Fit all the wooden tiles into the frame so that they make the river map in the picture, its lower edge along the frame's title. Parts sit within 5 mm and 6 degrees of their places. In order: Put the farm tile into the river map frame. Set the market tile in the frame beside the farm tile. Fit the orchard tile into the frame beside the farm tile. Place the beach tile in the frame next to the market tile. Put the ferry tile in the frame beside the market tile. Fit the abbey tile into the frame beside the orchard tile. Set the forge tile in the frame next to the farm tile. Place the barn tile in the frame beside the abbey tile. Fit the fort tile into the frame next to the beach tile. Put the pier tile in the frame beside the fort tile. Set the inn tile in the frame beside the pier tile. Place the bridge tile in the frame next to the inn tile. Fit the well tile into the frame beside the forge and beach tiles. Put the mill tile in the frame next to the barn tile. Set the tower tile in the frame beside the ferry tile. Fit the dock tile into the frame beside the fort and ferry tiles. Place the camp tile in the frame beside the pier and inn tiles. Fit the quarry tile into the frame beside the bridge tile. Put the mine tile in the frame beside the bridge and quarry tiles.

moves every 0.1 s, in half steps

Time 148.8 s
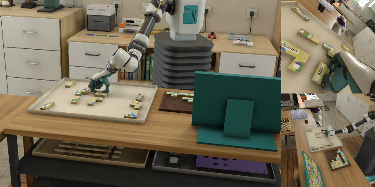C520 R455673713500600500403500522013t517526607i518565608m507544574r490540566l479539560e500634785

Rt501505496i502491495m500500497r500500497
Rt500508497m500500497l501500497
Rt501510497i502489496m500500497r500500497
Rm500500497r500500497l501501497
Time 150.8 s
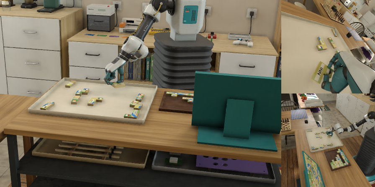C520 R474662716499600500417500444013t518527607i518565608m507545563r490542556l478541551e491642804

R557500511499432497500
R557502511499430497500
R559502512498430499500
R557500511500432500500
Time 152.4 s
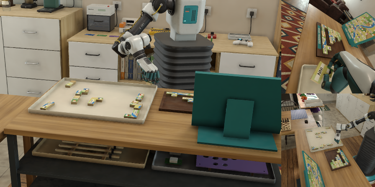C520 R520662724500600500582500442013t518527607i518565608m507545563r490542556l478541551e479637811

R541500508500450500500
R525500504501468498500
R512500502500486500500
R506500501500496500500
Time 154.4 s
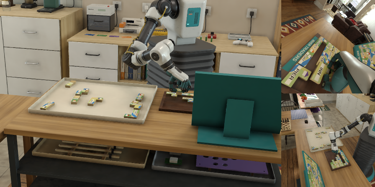C520 R553662692500600500598500482013t518527607i518565608m507545563r490542556l478541551e496640761

hold
hold
R502510501502498501500
R500522500
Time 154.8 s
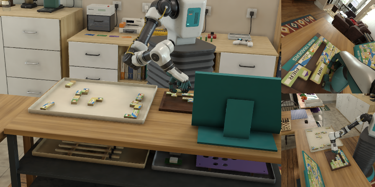C520 R553663692500600501599500483013t518527607i518565608m507545563r490542556l478541551e497640761

R500532500504498502500
R500532500504496502500
R502528501
R500522500
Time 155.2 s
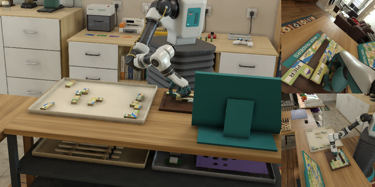C520 R553669692499600503599501485013t518527607i518565608m507545563r490542556l478541551e500642761

R499516502
R501512503
R502510501
R502508501t499507497i501491496
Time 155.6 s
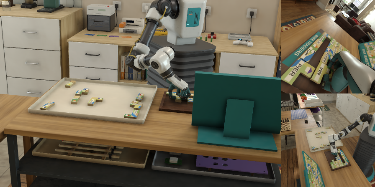C520 R553671692499600503599501485013t518527607i518565608m507545563r490542556l478541551e500643762

Rt500502499i501497499
R501502503t500499500i500501500
Rt500496501i500503500
Rt499494500i499505500
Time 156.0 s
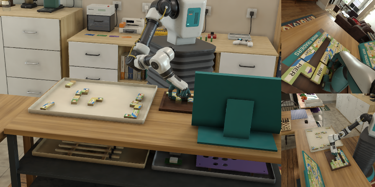C520 R553671692499600503599501485016t518525608i518567608m507545563r490542556l478541551e500643762

Rt499497500i499505500m500499503r500499502l500499501
Rt499499499i499503499m500499506r500499504l500499503
Rt500501499l501497504
Rm500500506r500499506l501499505
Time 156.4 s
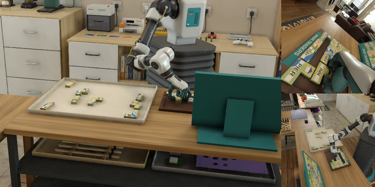C520 R553671692499600503599501485019t517523607i517570608m507544568r490541560l479539554e500643762

Rm500500506
Rr500499505l500500502
Rr500500502l500500502
Rr500500502
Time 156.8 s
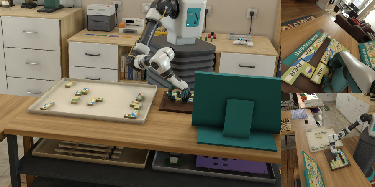C520 R553671692499600503599501485019t517523606i517571608m507544574r490540565l479539558e500643762

Rl500500502
R501496503
R501486503
R496474498
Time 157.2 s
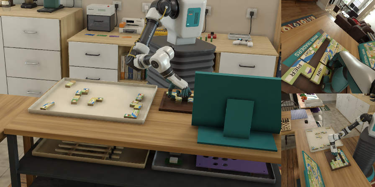C520 R553669692499600503599501485019t517523606i517571608m507544574r490540566l478539559e500642762

R489464494500502500500
R467462485t500497500i500503500
R442468472498504499500
R422480460498506499500
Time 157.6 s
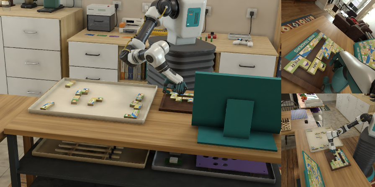C520 R544662687499600502599501483023t517520606i517573608m507544574r490540566l478539559e492636759

R410492456498508499500
R408498455498508499500
R408502455497508501500
R408506452497508501500
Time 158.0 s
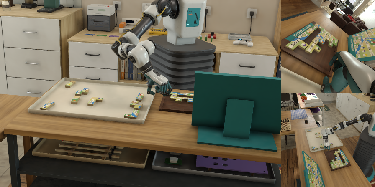C520 R525662678500600501597501477023t517520606i517573608m507544574r490540566l478539559e482625757

R407512454497506501500
R410518456498506499500
R416520459498506499500
R433518468499506502500
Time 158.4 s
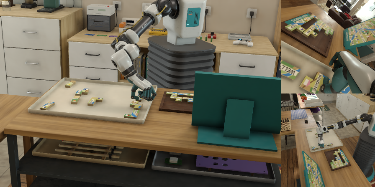C520 R507665669501600500596499473023t517520606i517573608m507544574r490540566l478539559e482620752

R460516482
R485510494
hold
R500500500
